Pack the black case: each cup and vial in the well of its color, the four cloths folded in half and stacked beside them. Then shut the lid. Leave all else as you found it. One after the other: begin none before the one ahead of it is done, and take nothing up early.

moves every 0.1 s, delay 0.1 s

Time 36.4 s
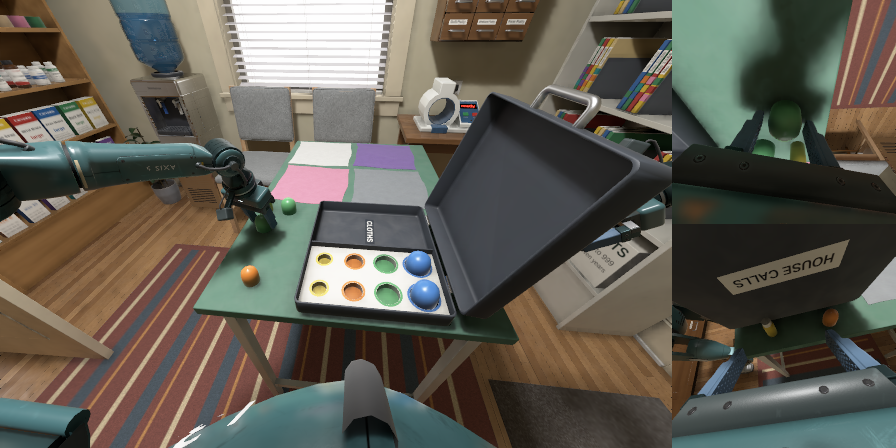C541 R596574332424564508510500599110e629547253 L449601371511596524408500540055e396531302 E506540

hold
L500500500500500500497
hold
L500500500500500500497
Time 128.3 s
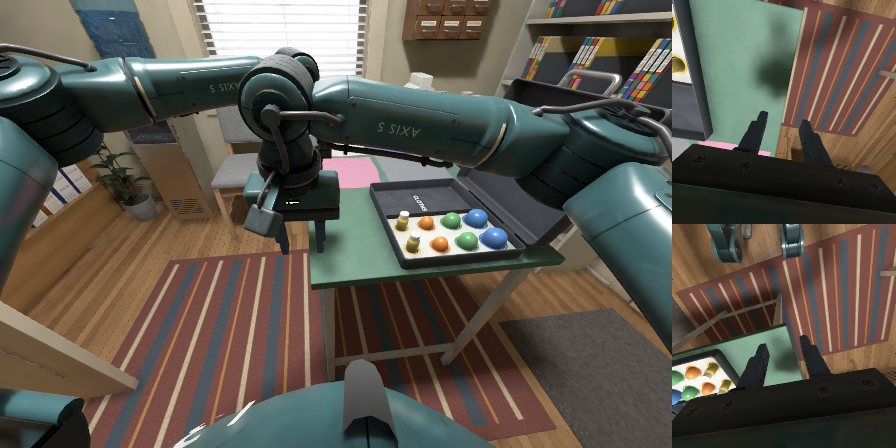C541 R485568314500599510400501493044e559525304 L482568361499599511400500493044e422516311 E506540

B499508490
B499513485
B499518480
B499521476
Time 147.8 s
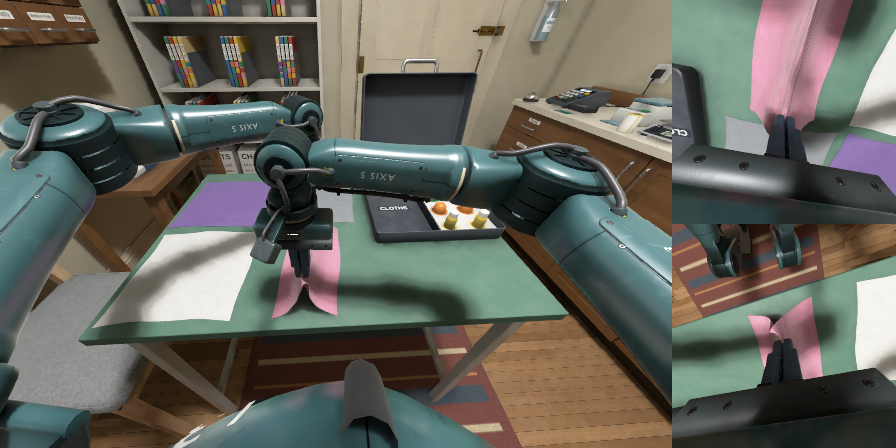C541 R483583315500600500400500500002e558534305 L483583361500600500400500500002e424526314 E506540

R500481500 L500481500
R500481499 L500481500
R500481499 L500480500
R500482500 L500482500
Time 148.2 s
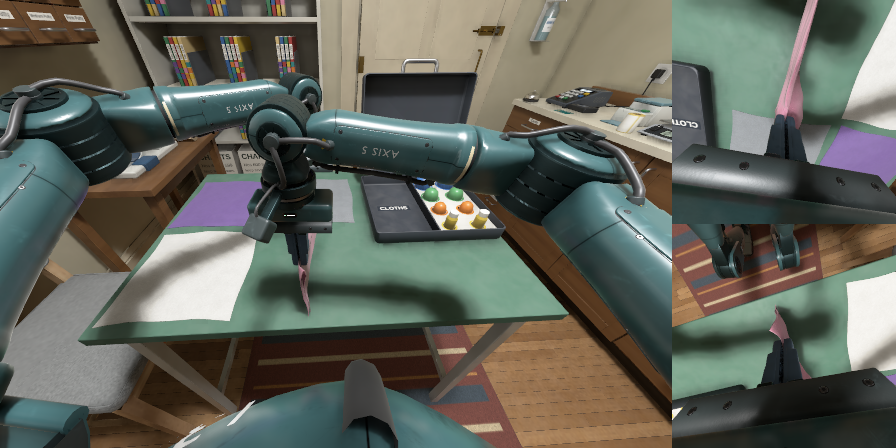C541 R483575315500600500400500500002e557530305 L483574361500600500400500500002e425522313 E506540

R500484500 L500485501
R500488500 L500489501
R500491499 L500492500
L500495500
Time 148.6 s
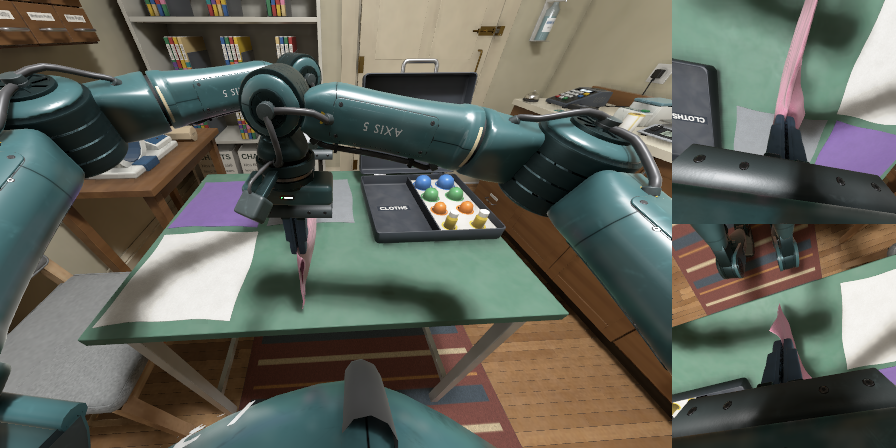C541 R483569315500600500400500500002e556527304 L483569361500600500400500500002e425520313 E506540

hold
R500500500
hold
hold
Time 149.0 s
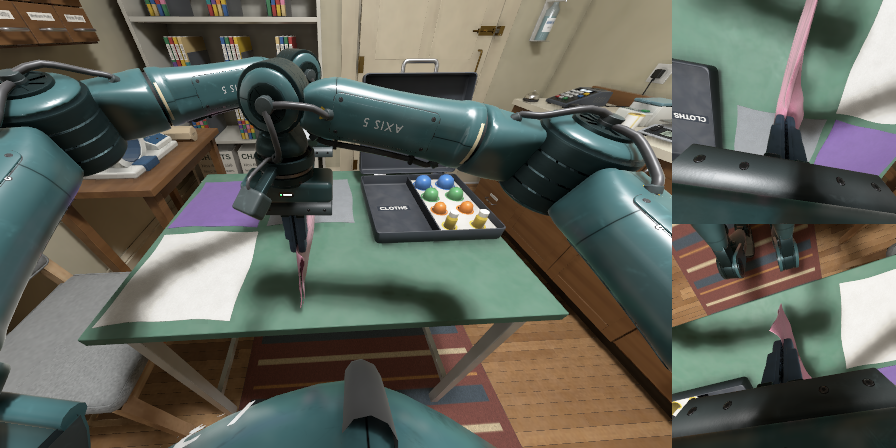C541 R483569315500600500400500500002e556527304 L483568361500600500400500500002e426520313 E506540

hold
hold
hold
hold
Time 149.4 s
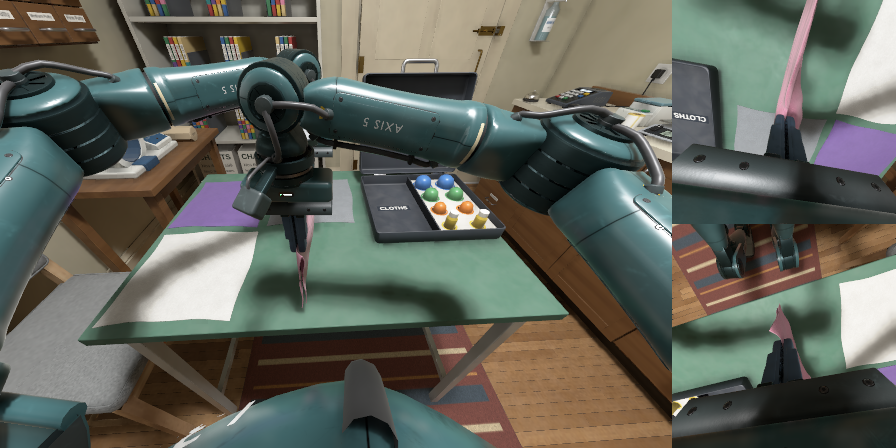C541 R483569315500600500400500500002e556527304 L483568361500600500400500500002e426520313 E506540

hold
hold
hold
hold
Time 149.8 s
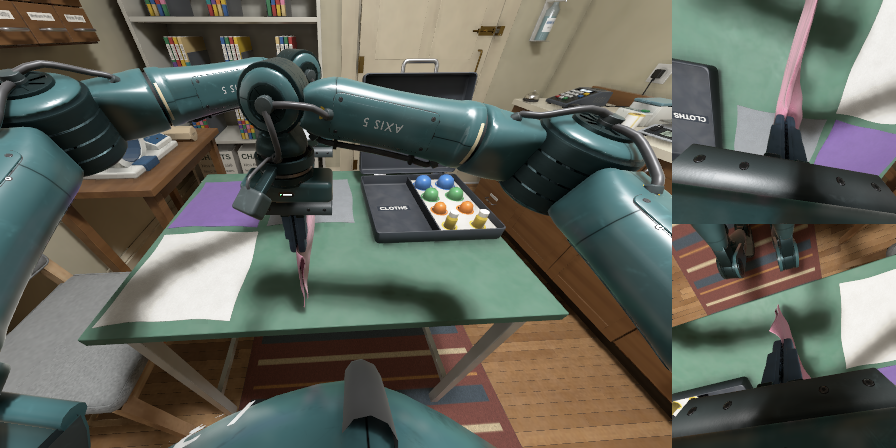C541 R483569315500600500400500500002e556527304 L483568361500600500400500500002e425520313 E506540

hold
hold
hold
hold
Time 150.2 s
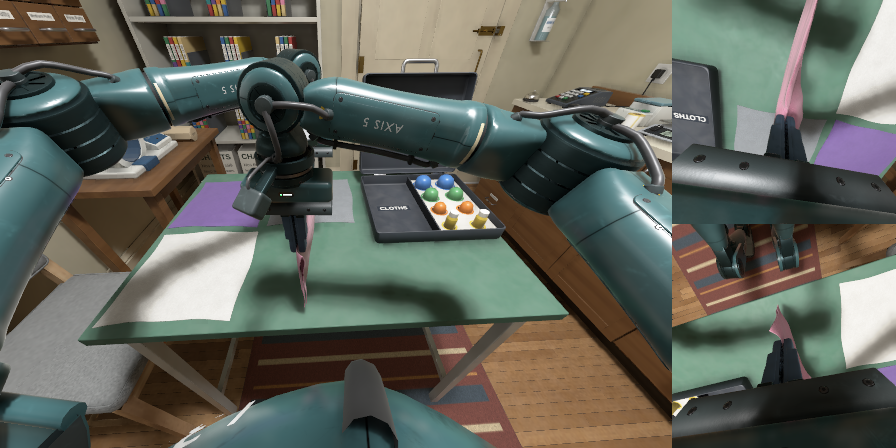C541 R483569315500600500400500500002e556527304 L483568361500600500400500500002e425520313 E506540

hold
hold
hold
hold
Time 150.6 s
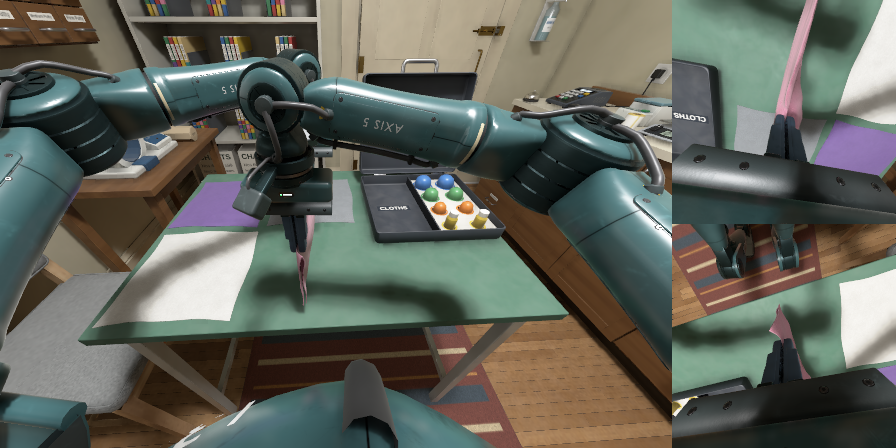C541 R483569315500600500400500500002e556527304 L483568361500600500400500500002e425520313 E506540

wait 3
R498499502500499500500 L498500503
R496499504 L495499505500499500500
R494498506500499501500 L492498507
R493497508500498501500 L490497508500499500500
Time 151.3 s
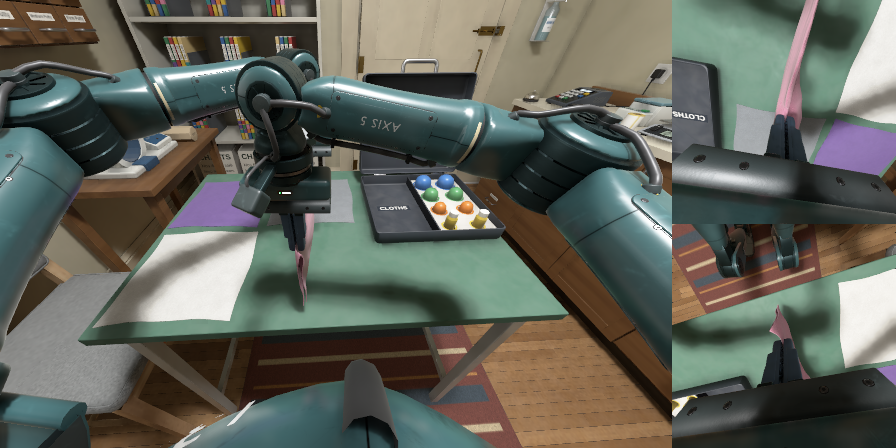C541 R482568316500600500400500499002e555527304 L481568362500600500400500499002e425520313 E506540

R492496509500498500500 L490497509501498500500
R492496509500498500500 L490497509
R492496508500498500500 L490497509500498500500
R492496508 L490497509
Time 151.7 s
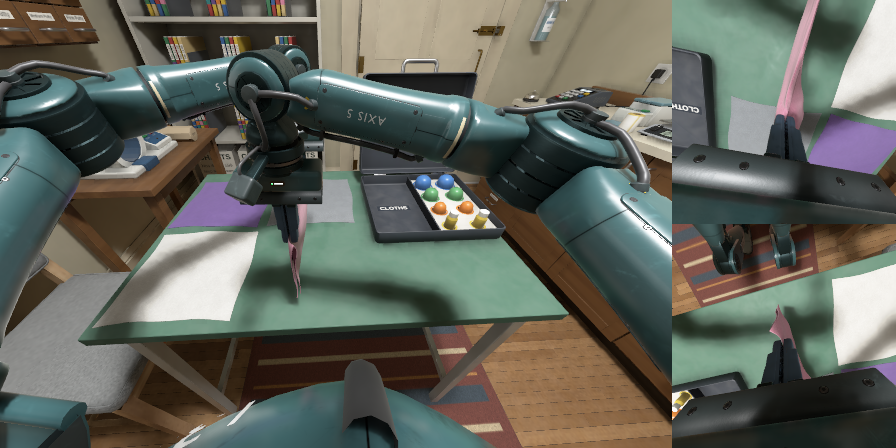C541 R479567320500600500400500496002e551526304 L477567366500600500400500497002e425520313 E506540

R493498506500499500500 L492498507500499501500
R496499504500499500500 L495499505
R498499502
hold
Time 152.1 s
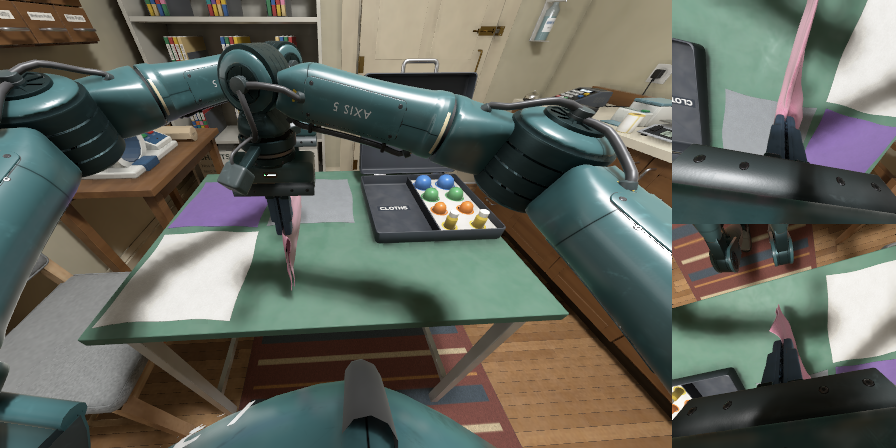C541 R476566322500600500400500495002e548525304 L474566368500600500400500495002e425520313 E506540

L500500500
hold
hold
B505496500
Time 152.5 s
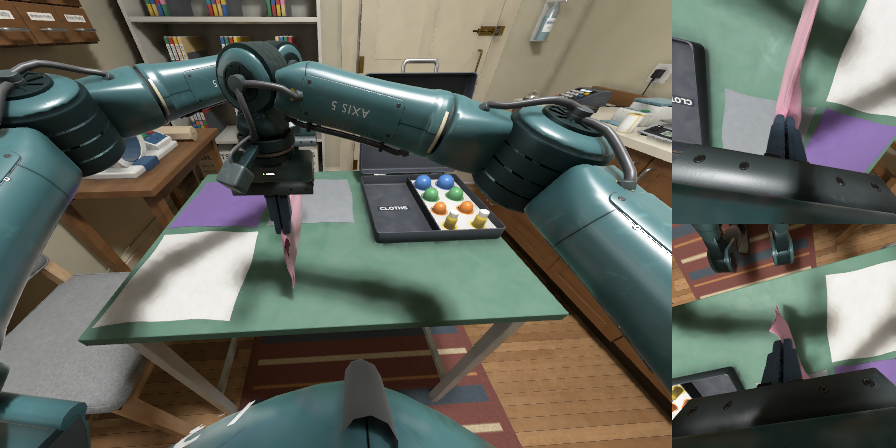C541 R476566322500600500400500495002e548525304 L474566368500600500400499495002e425520313 E506540

B514488500
B525480500
B533474500
B537471500
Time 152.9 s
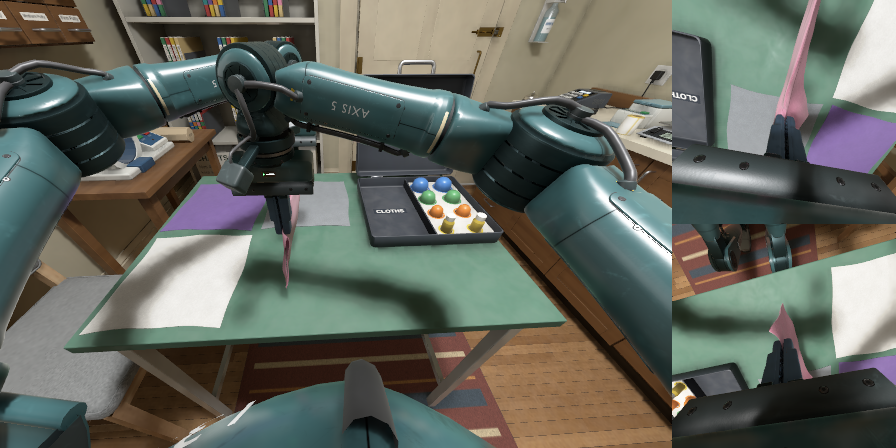C541 R476566323500600500400500495002e550525306 L474566368500600500400500495002e427520315 E506540

L500500501 B537470499
B534472499
B527478500
B518486500
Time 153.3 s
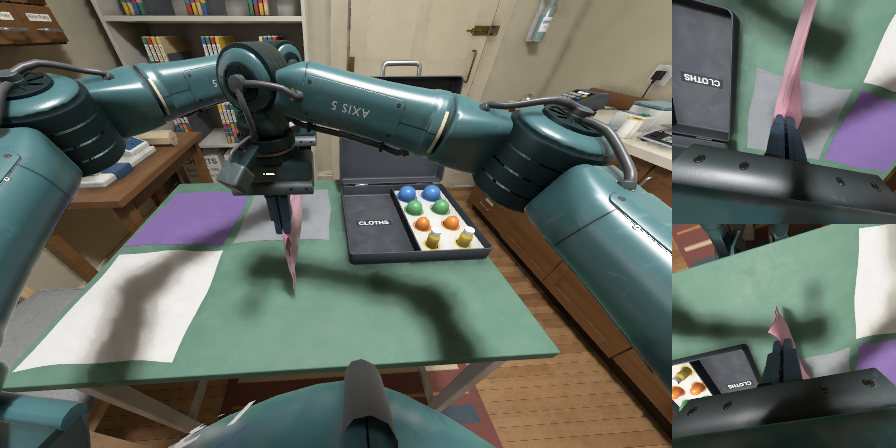C541 R476566322500600500400500495002e549525305 L474566368499600500400499495002e426520314 E506540

B507494500
hold
B500500500
hold
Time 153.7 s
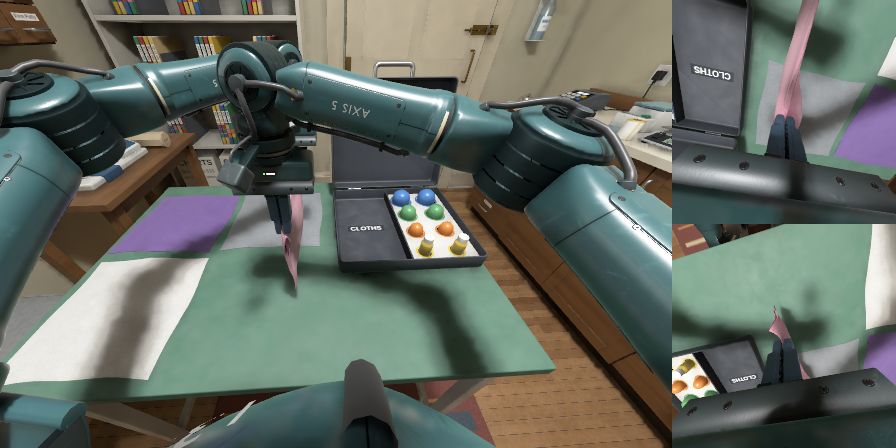C541 R476566323500600500400500495002e548525304 L474566368500600500400500495002e425520313 E506540

B503498500
B504497500
B505496500
B505496500
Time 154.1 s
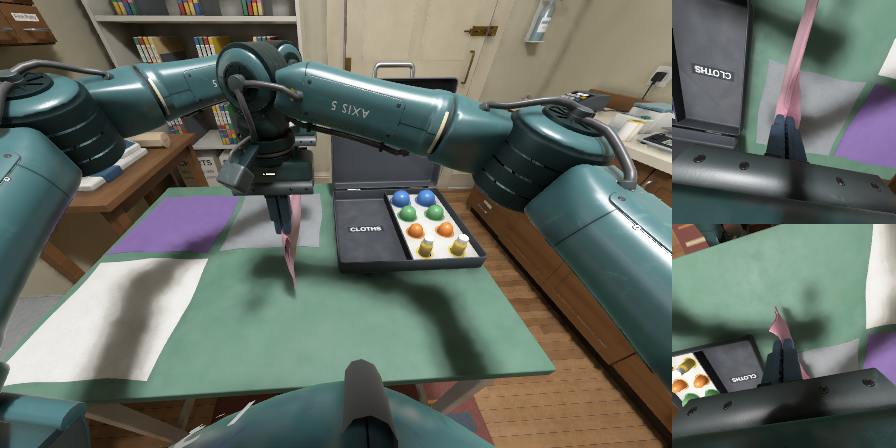C541 R476566323500600500400500495002e548525304 L474566368500600500400500495002e425520313 E506540

B505496500
B506496500
B506495500
B507494500
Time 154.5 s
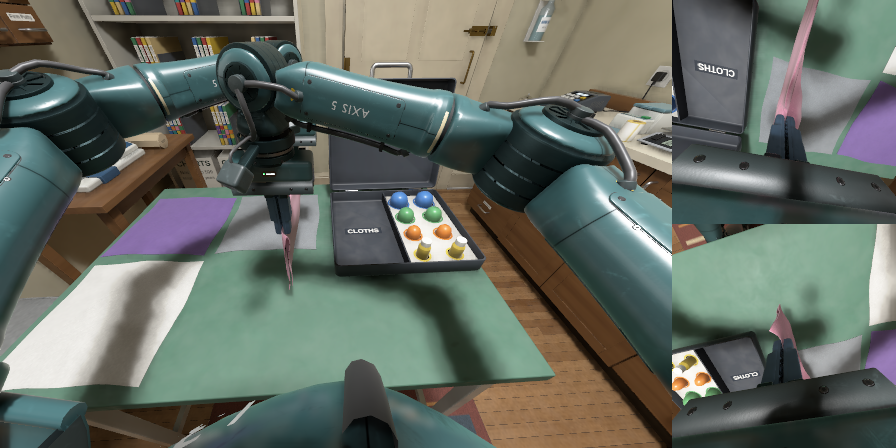C541 R476566323500600500400500495002e548525304 L474566368500600500400500495002e425520313 E506540

B507494500
B508494500
B508494500
B508494500
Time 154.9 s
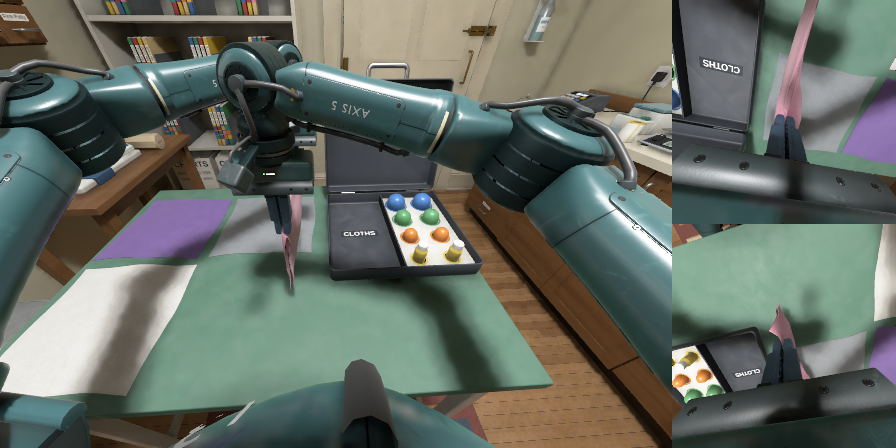C541 R476566323500600500400500495002e548525304 L474566368500600500400500495002e425520313 E506540

B508493500
B508493500
B508493500
B509493500
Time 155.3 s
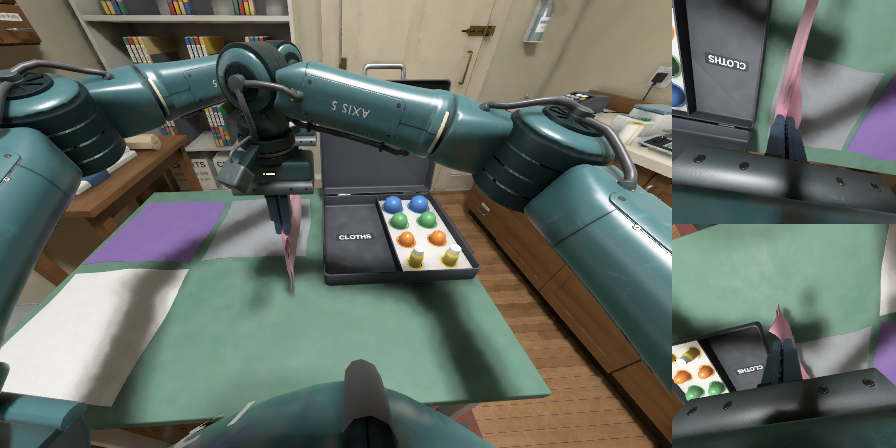C541 R476566323500600500400500495002e548525304 L474566368500600500400500495002e425520313 E506540

B509493500
B508494500
B508494500
B508494500
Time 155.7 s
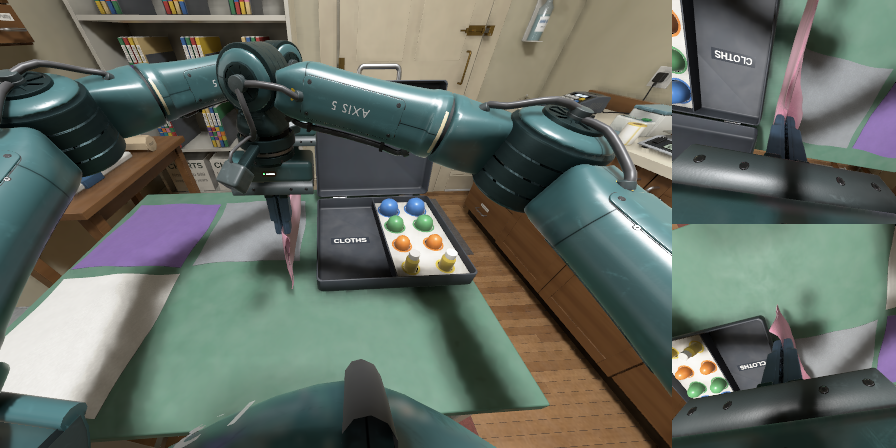C541 R476566322500600500400500495002e548525304 L474566368500600500400500495002e425520313 E506540

B508494500
B507494500
B506494500
B506495500
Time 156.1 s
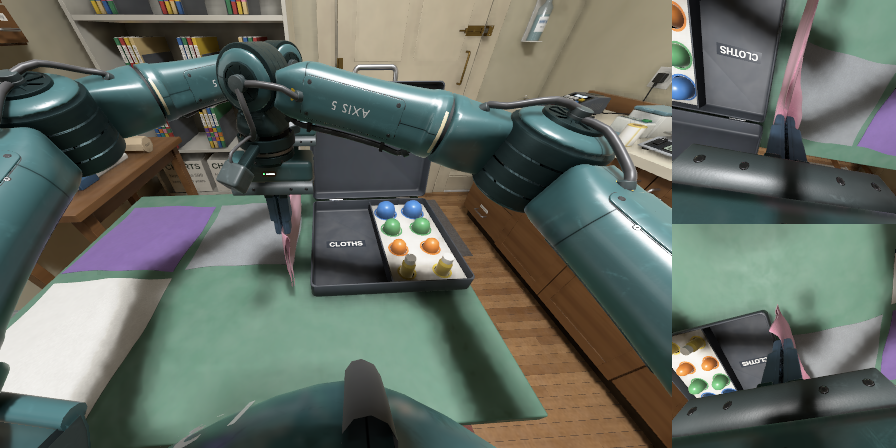C541 R476566322500600500400500495002e548525304 L474566368500600500400500495002e425520313 E506540

B506496500
B505496500
B504496500
B504497500
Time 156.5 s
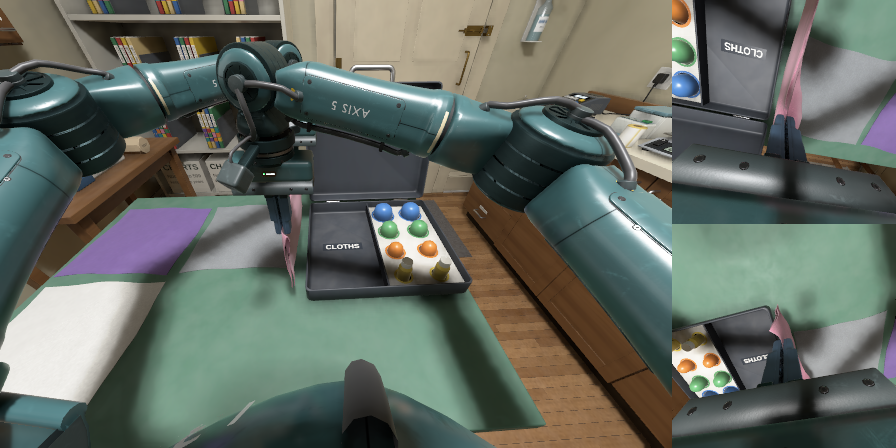C541 R476566322500600500400500495002e548525304 L474566368500600500400500495002e425520313 E506540

B503498500
B502498500
B502498500
hold
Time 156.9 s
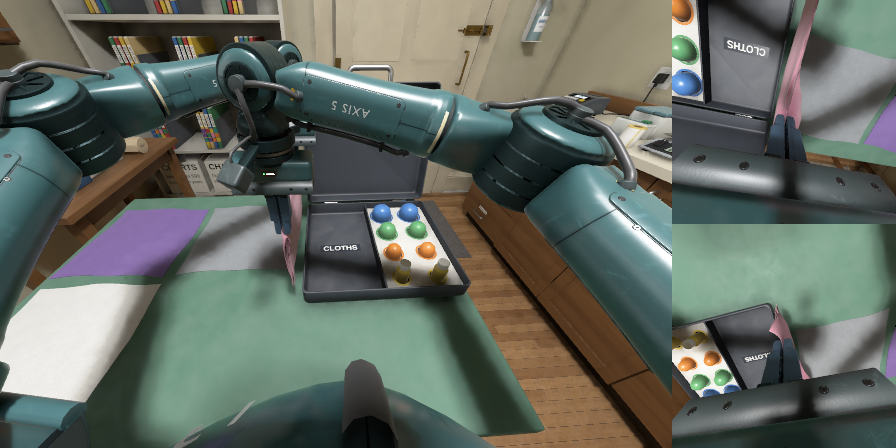C541 R476566323500600500400500495002e548525304 L474566368500600500400500495002e425520313 E506540

hold
hold
hold
hold
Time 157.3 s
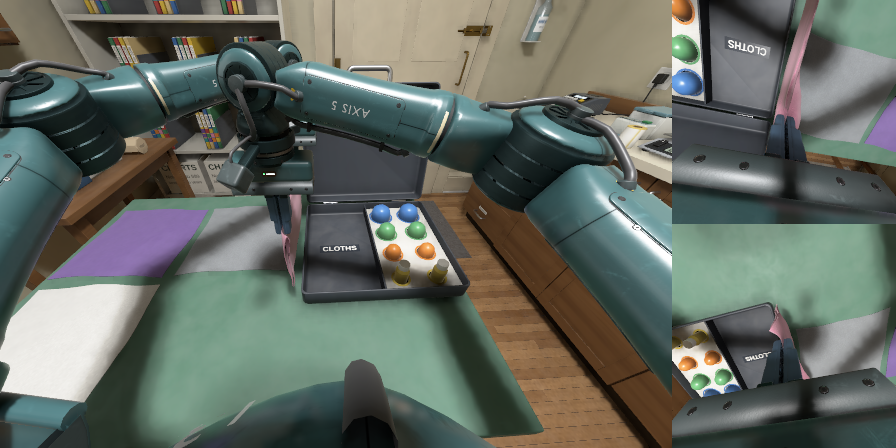C541 R476566323500600500400500495002e548525304 L474566368500600500400500495002e425520313 E506540

R500500500 L500500500
hold
hold
hold
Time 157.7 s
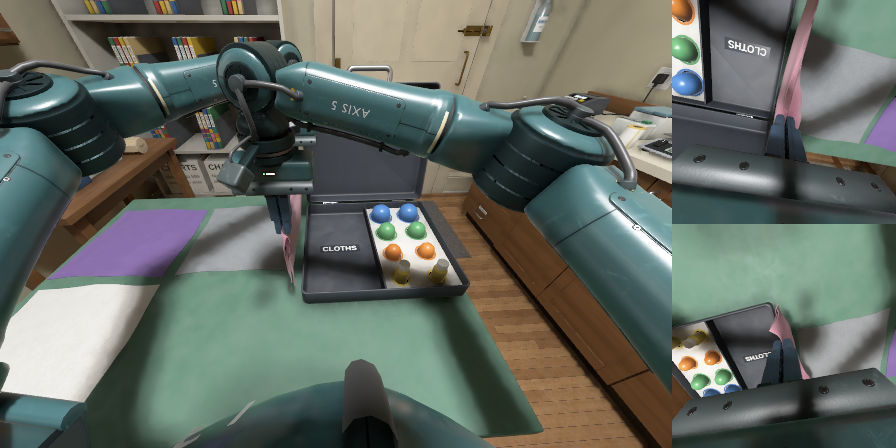C541 R476566323500600500400500495002e548525304 L474566368500600500400500495002e425520313 E506540

hold
hold
hold
hold
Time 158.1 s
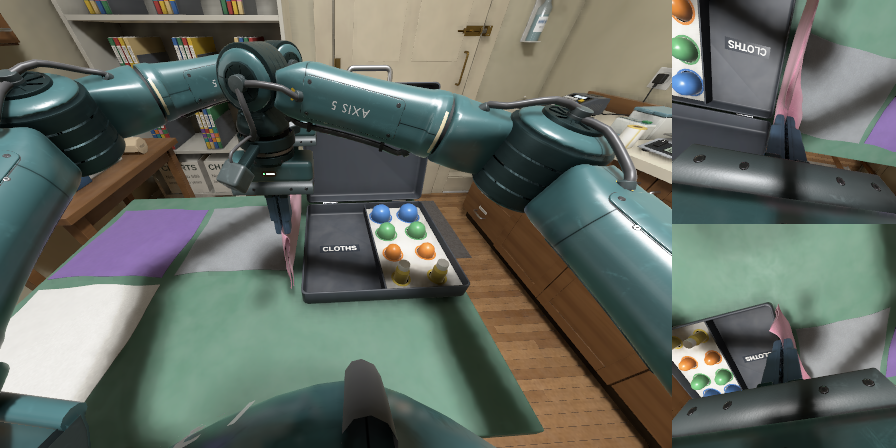C541 R476566323500600500400500495002e548525304 L474566368500600500400500495002e425520313 E506540

hold
hold
R500500500 L500500500
hold
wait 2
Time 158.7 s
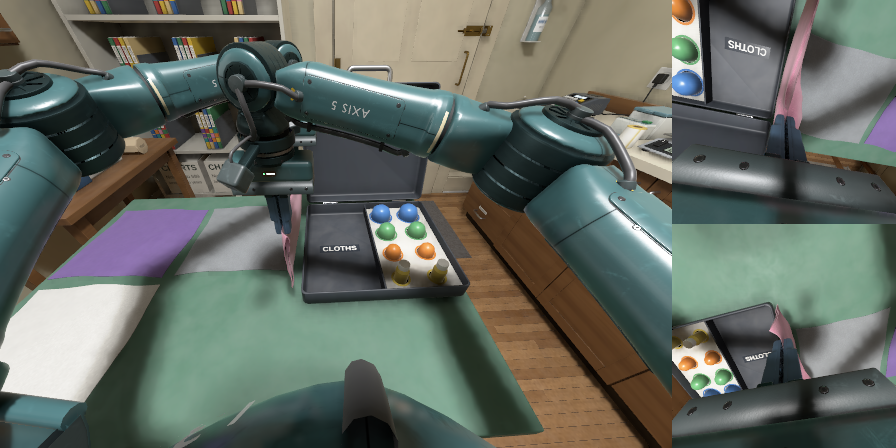C541 R476566323500600500400500495002e548525304 L474566368500600500400500495002e425520313 E506540

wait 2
R500503501 L500503501
R500507502 L500507502
R501512503 L500512504
R501514504 L501514504
R501515504 L501515504
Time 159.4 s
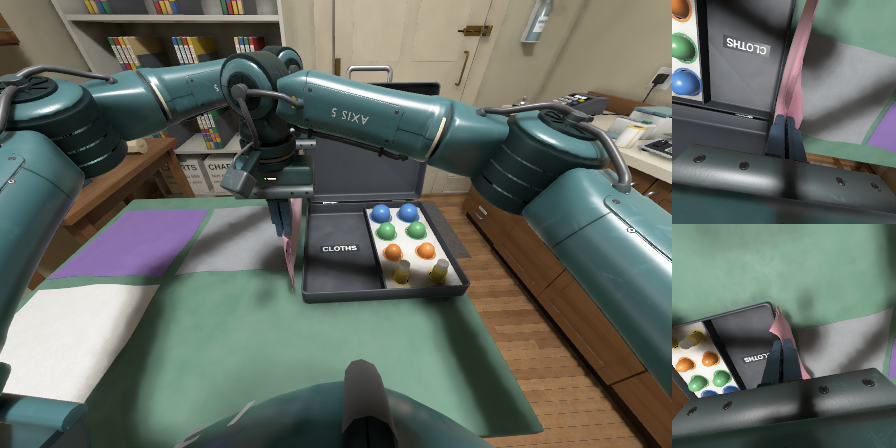C541 R476569324500600500400500495002e548528304 L474569369500600500400500495002e425522313 E506540

R501514504 L501514505
R503514503 L503514504500499499500
R505513503 L505513503
R508511502 L507511503
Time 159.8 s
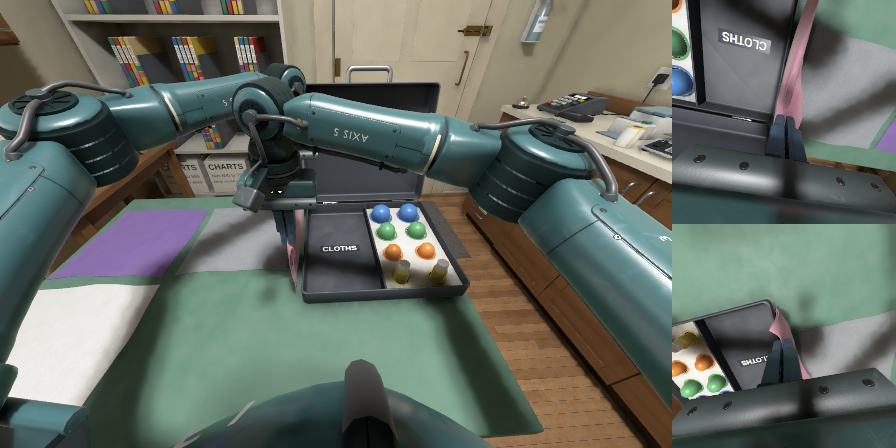C541 R477576325500600500400500495002e550531305 L475575371500600499400500495002e427525314 E506540

R510510501 L510510502
R512509501 L512510501
R512509500 L513509501
R512509500 L513509501
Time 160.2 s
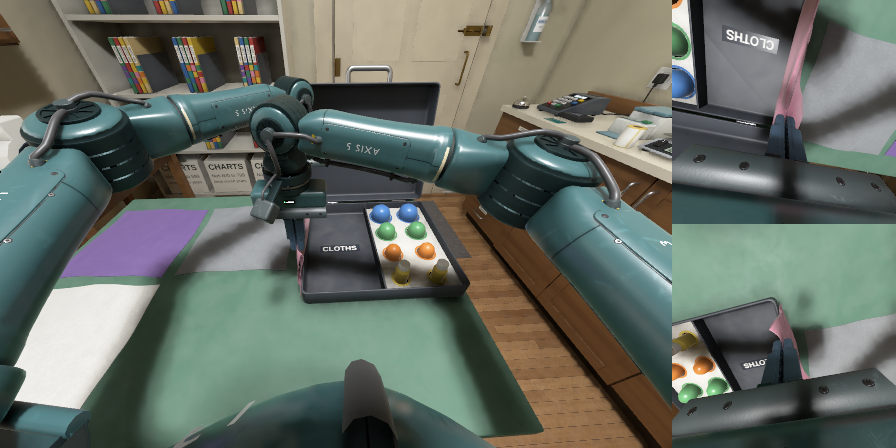C541 R481579326500600500400500495002e553533305 L479579372500600500400500495002e429527315 E506540

R513509500 L513509500
R513509501 L512509501
R513509501 L512509501
R512509500 L512509501
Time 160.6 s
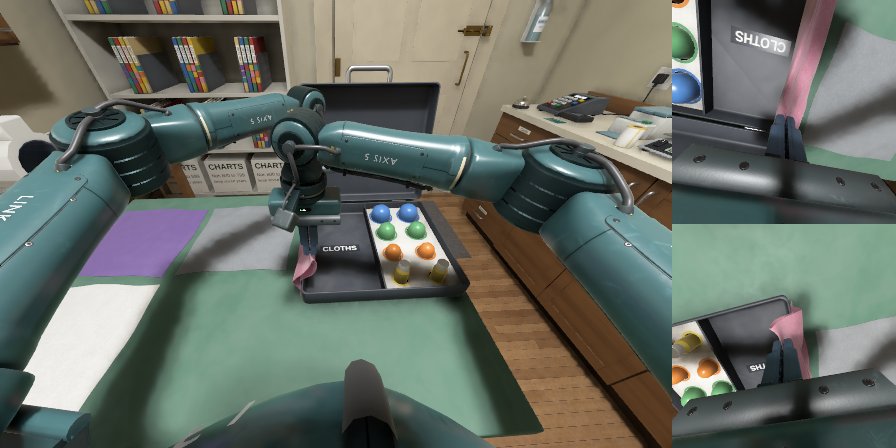C541 R487584326500600500400500495002e560536305 L485584372500600500400500495002e435529316 E506540

R513509501 L513509501
R513509501 L513509501
R513509501 L513509501
R512509500 L512509501
